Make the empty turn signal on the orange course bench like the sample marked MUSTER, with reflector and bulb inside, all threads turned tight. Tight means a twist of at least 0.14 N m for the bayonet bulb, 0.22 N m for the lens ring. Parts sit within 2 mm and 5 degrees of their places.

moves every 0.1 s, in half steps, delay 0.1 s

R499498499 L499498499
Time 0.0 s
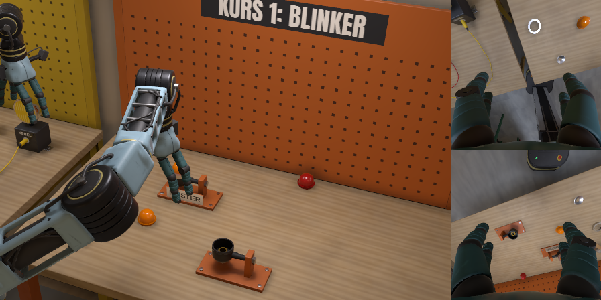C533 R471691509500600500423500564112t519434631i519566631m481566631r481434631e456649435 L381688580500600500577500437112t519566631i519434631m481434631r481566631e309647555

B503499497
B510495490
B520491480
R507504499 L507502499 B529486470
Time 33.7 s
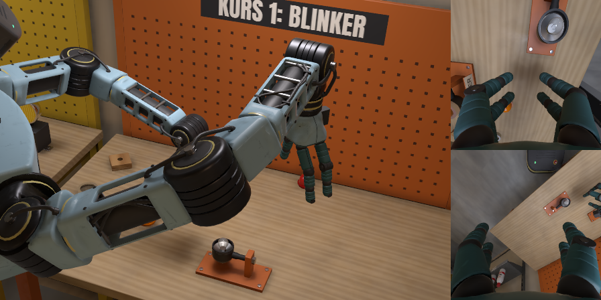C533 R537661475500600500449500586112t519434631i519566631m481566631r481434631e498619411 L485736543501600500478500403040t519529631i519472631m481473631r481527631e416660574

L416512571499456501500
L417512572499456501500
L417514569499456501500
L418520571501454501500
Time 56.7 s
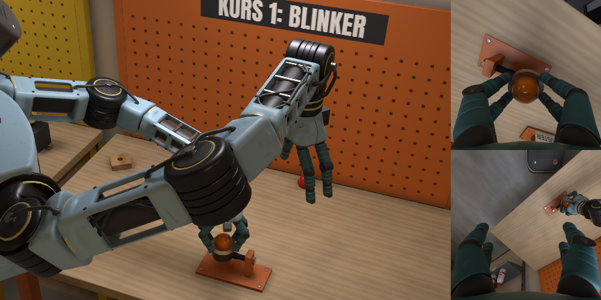C533 R537661475500600500449500586112t519434631i519566631m481566631r481434631e498619411 L506746524500600500400500498043t519529630i519470631m481470631r481530631e436667548

L497500500500478500500t500503500r500503500
L496502501500434500500i500498500m500498500
L496502501500394500500
L496500501500368500500
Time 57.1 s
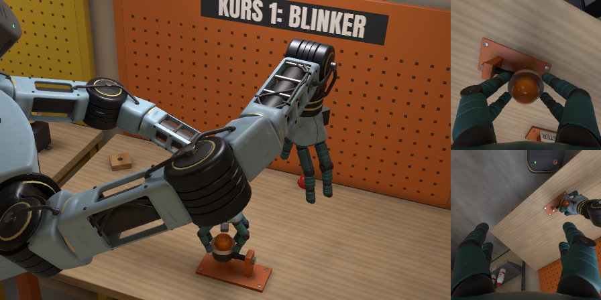C533 R538661475500600500449500586112t519434631i519566631m481566631r481434631e498619411 L506746524500600500400500494048t519532630i519468631m481467631r481533631e436667548

L497500500500356500500i500499500m500499500
L497498500501354499500t500501500
L497500500501352499500t500501500i500499500
L496498501501352499500t500501501
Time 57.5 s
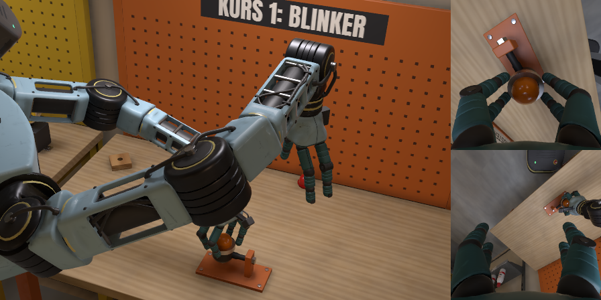C533 R537661475500600500449500586112t519434631i519566631m481566631r481434631e498619411 L506746524500600500432500427050t519533630i519467631m481467631r481533631e436668548

L496498501500352500500
L496498501500352500500
L496498501500352500500
L497498500501352499500
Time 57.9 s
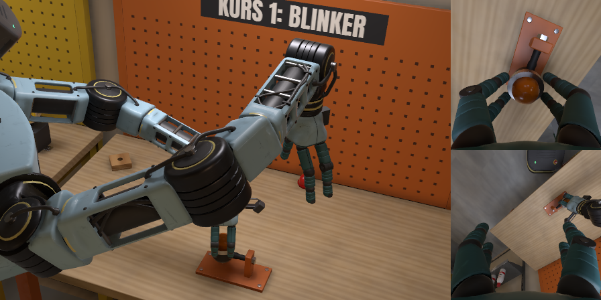C533 R538661475500600500449500586112t519434631i519566631m481566631r481434631e498619411 L506746524499600500508500400051t519534631i519467631m481467631r481533631e436668548

L497498500501352499500
L497500500501350499500
L496500501500350500500
L496500501500352500500
